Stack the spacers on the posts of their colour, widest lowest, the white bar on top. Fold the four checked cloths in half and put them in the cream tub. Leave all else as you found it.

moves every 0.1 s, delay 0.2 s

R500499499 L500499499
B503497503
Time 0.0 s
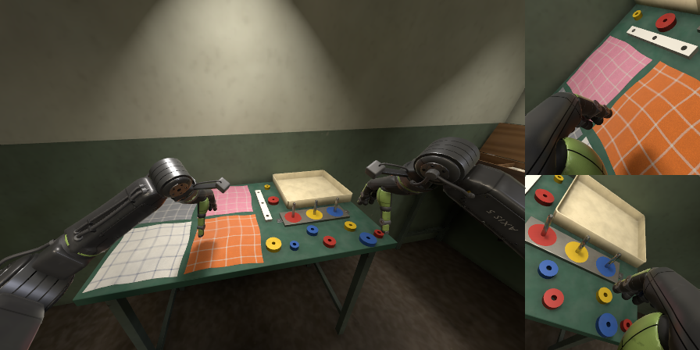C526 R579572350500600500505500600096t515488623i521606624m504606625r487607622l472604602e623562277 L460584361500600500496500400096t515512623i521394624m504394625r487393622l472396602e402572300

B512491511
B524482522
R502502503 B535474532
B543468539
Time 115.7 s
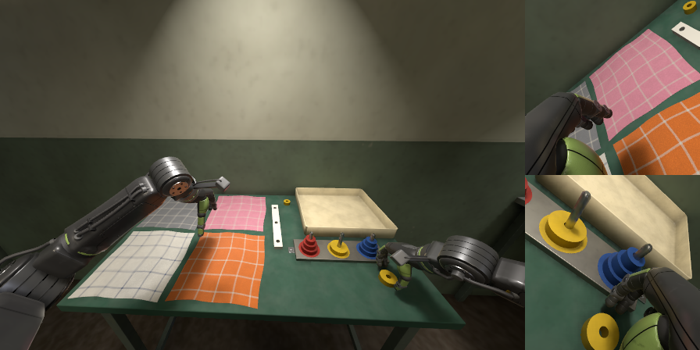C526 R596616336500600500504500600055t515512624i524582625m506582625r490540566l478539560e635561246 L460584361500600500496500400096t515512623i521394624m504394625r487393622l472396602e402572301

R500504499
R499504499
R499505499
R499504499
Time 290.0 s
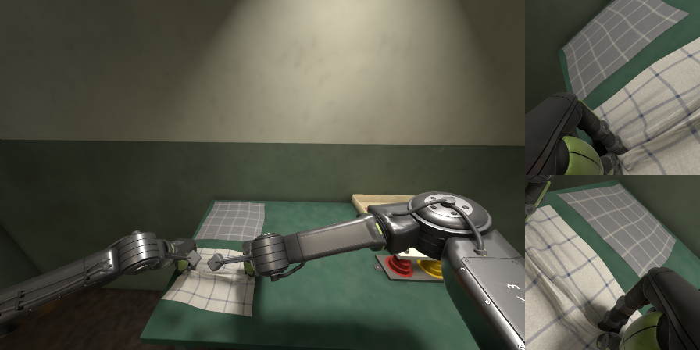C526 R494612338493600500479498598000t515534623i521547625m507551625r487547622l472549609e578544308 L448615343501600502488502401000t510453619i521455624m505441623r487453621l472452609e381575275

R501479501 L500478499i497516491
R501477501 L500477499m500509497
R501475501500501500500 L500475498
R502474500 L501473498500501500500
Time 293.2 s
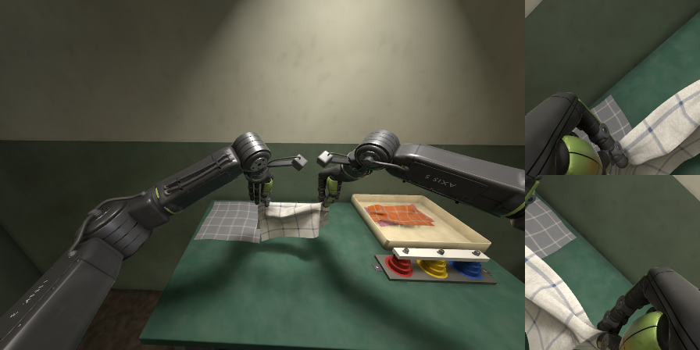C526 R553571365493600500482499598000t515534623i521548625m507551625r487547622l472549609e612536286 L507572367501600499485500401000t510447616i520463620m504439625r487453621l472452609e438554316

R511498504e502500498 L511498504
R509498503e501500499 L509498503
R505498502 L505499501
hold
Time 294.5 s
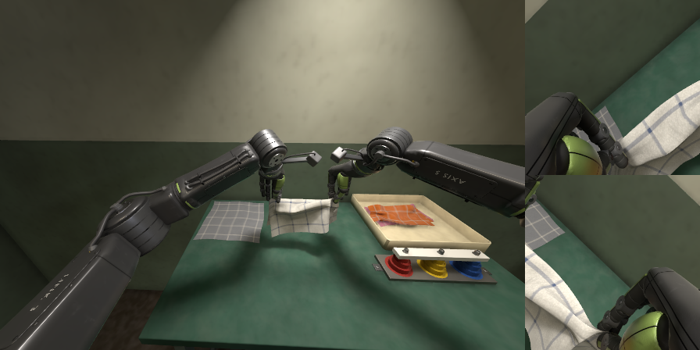C526 R559570368493600500482499598000t515534623i521548625m507551625r487547622l472549609e613536285 L514572370502600500485500401000t510447616i520463620m504439625r487453621l472452609e444553317

hold
hold
hold
hold
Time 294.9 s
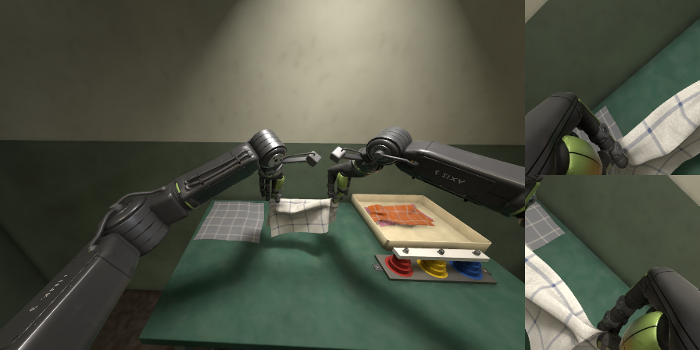C526 R559570368493600500482499598000t515534623i521548625m507551625r487547622l472549609e613536285 L514572370502600500485500401000t510447616i520463620m504439625r487453621l472452609e444553317

hold
hold
hold
hold
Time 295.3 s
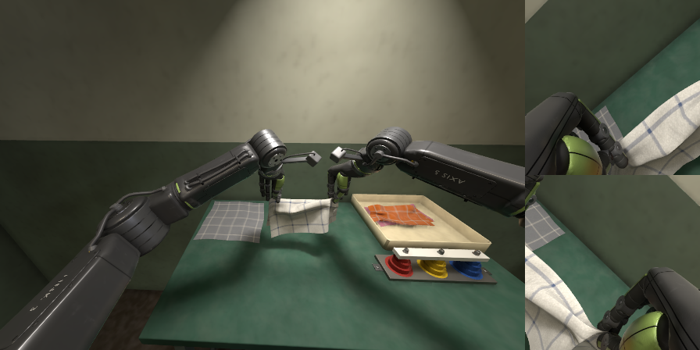C526 R559570368493600500482499598000t515534623i521548625m507551625r487547622l472549609e613536285 L514572370502600500485500401000t510447616i520463620m504439625r487453621l472452609e444553317

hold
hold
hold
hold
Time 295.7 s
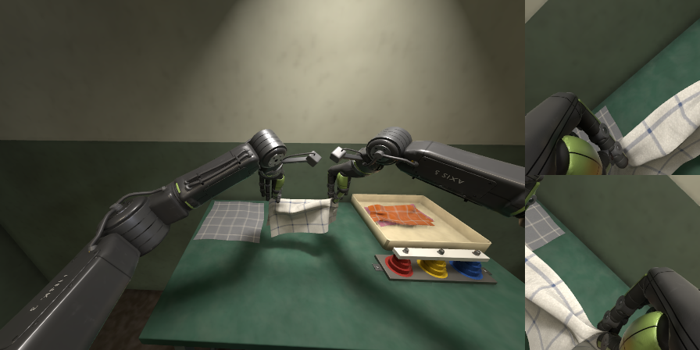C526 R559570368493600500482499598000t515534623i521548625m507551625r487547622l472549609e613536285 L514572370502600500485500401000t510446616i520463620m504439625r487453621l472452609e444553317

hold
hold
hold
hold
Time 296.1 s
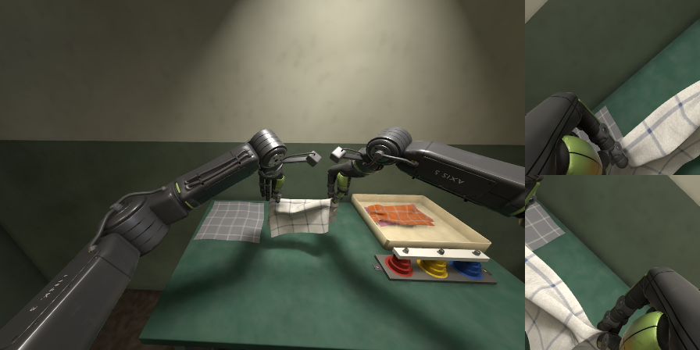C526 R559570368493600500482499598000t515534623i521548625m507551625r487547622l472549609e613536285 L514572370502600500485500401000t510446616i520463620m504439625r487453621l472452609e444553317

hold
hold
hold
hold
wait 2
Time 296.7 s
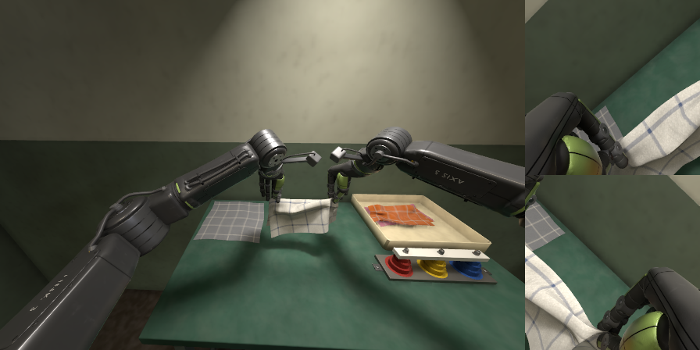C526 R559570368493600500482499598000t515534623i521548625m507551625r487547622l472549609e613536285 L514572370502600500485500401000t510446616i520463620m504439625r487453621l472452609e444553317

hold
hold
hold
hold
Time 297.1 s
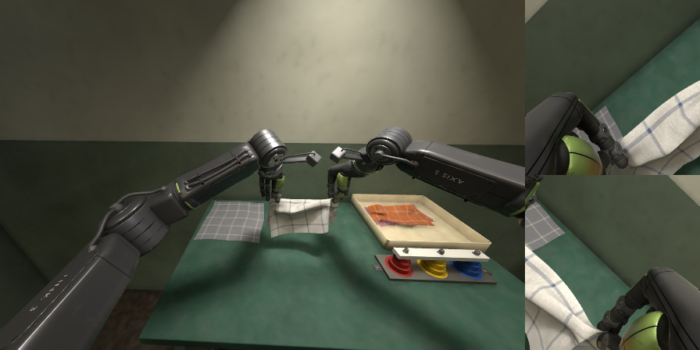C526 R559570368493600500482499598000t515534623i521548625m507551625r487547622l472549609e613536285 L514572370502600500485500401000t510446616i520463620m504439625r487453621l472452609e444553317

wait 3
B500499500
B500495500
B501488500
B502481500
B503474500
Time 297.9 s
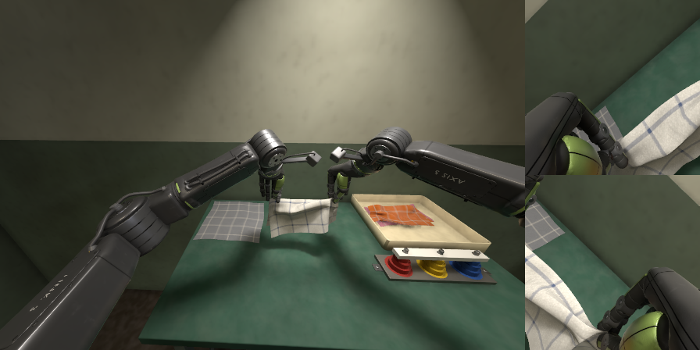C526 R559570368494600500482499598000t515534623i521548625m507551625r487547622l472549609e615536285 L514572370502600500485500401000t510446616i520463620m504439625r487453621l472452609e446553317

B503466500
B503460500
B504455500
B505450500
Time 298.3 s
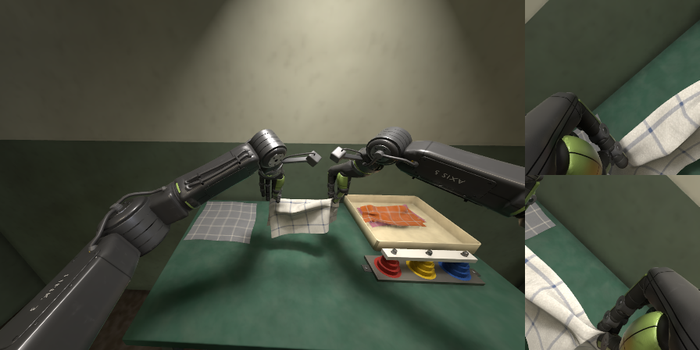C526 R559570368494600500482499598000t515534623i521548625m507551625r487547622l472549609e616536285 L514572370502600500485500401000t510446616i520463620m504439625r487453621l472452609e447553316

B505445500
L500499500 B505441501
B505439501
B505438500
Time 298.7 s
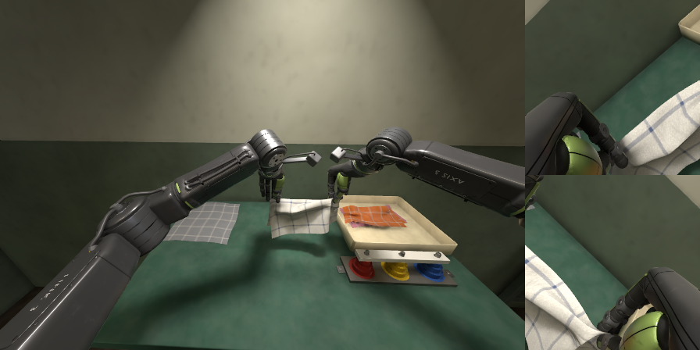C526 R559570368494600500482499598000t515534623i521548625m507551625r487547622l472549609e617536285 L514572370502600500485500401000t510446616i520463620m504439625r487453621l472452609e448553317

B505436500
B506436500
B506437500
B506439500
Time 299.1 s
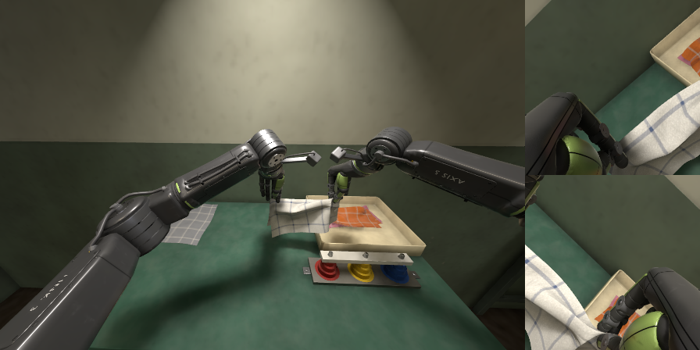C526 R559570368493600500482499598000t515534623i521548625m507551625r487547622l472549609e616536285 L514572370502600500485500401000t510446616i520463620m504439625r487453621l472452609e447553317

B505441501
B505444500
R498498498500500500500 B504449500
B504454500
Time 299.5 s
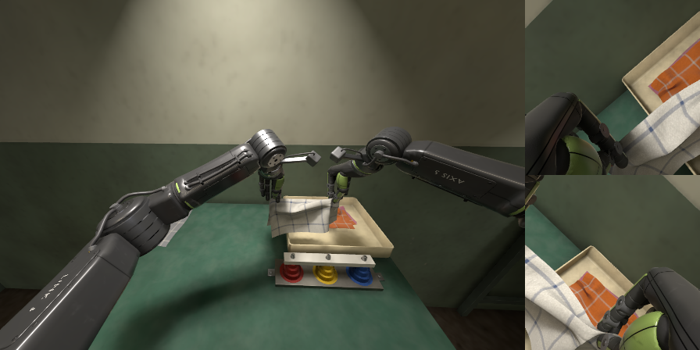C526 R559570368493600500482499598000t515534623i521548625m507551625r487547622l472549609e615536285 L514572370501600500485500401000t510446616i520463620m504439625r487453621l472452609e446553317

B504459500
B503465500
B502472500
B502480501
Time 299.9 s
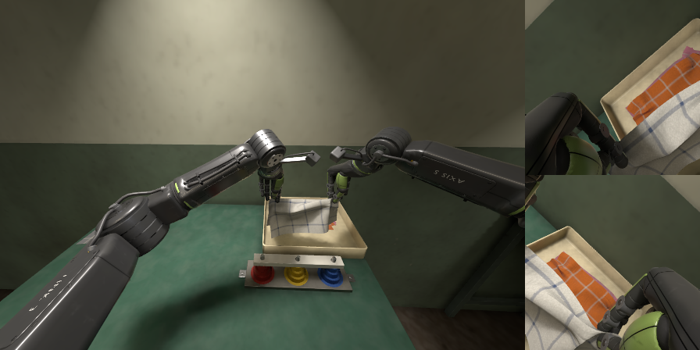C526 R558570368493600500482499598000t515534623i521548625m507551625r487547622l472549609e614536285 L513572370501600500485500401000t510446616i520463620m504439625r487453621l472452609e444553317

B501487500
B500494500
hold
hold
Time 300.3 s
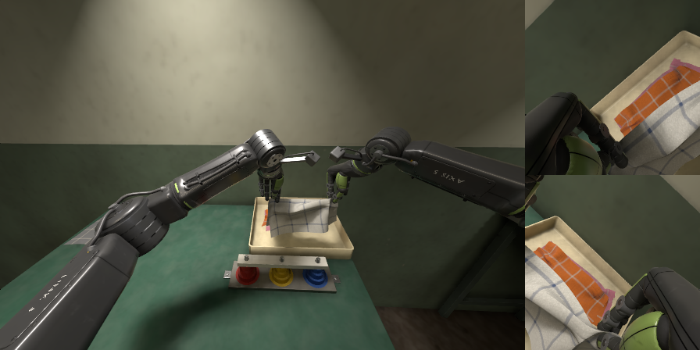C526 R558570368493600500482499598000t515534623i521548625m507551625r487547622l472549609e612536285 L513572370501600500485500401000t510446616i520463620m504439625r487453621l472452609e442553316

hold
hold
R500499499
hold
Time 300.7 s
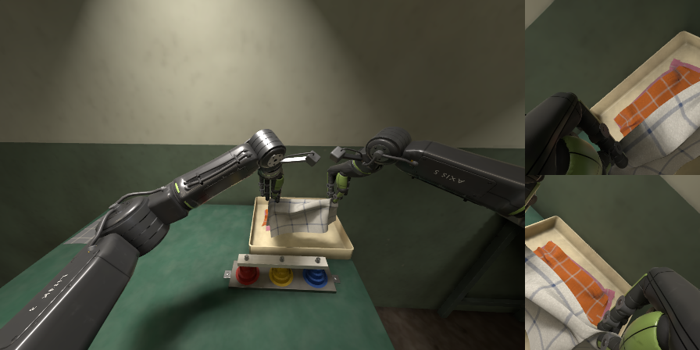C526 R559570368493600500482499598000t515534623i521548625m507551625r487547622l472549609e613536285 L514572370502600500485500401000t510446616i520463620m504439625r487453621l472452609e444553317

hold
hold
L498499499
hold
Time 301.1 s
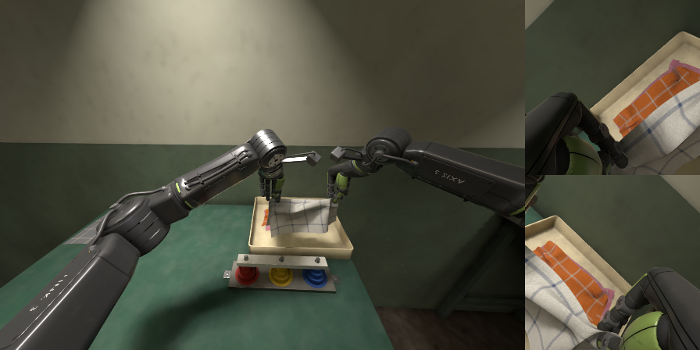C526 R559570368493600500482499598000t515534623i521548625m507551625r487547622l472549609e613536285 L514572370502600500485500401000t510446616i520463620m504439625r487453621l472452609e444553317

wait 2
R499501499 L499501499
R499504499 L498504498
R499507499 L498507498
R499508498 L498508499
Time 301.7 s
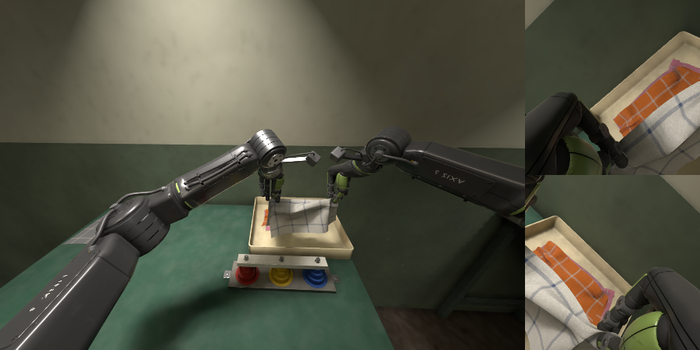C526 R559571368493600500482499598000t515534623i521547625m507551625r487547622l472549609e613537285 L514573370502600500485500401000t510446616i520463620m504439625r487453621l472452609e443553317

R499509498 L498509499
R499510499 L498509498
R499511499 L498511498
R499512499 L498512498
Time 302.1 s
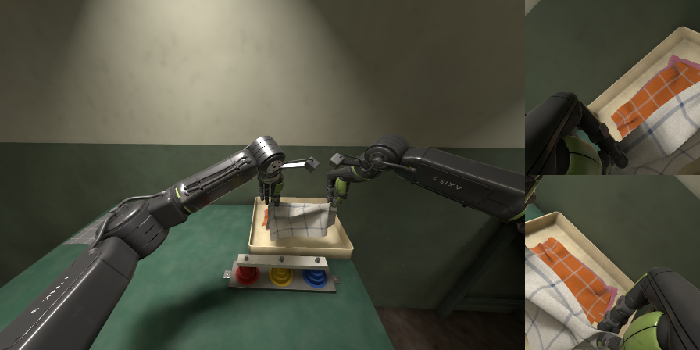C526 R559575368493600500482499598000t515534623i521547625m507551625r487547622l472549609e614539285 L513577370501600500485500401000t510446616i520463620m504439625r487453621l472452609e442556317

R499513499 L498513499
R499514498 L497513500
R499515498 L498514501
R499515499 L499514503
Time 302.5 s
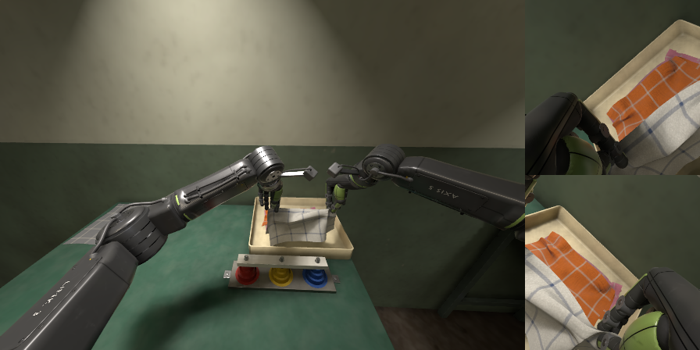C526 R559581368493600500482499598000t515534623i521547625m507551625r487547622l472549609e614541285 L513582370501600500485500401000t510446616i520463620m504439625r487453621l472452609e441560316

R499516500 L499513506
R499516502 L499513509
R499515505 L499511511
R499515507 L499510512
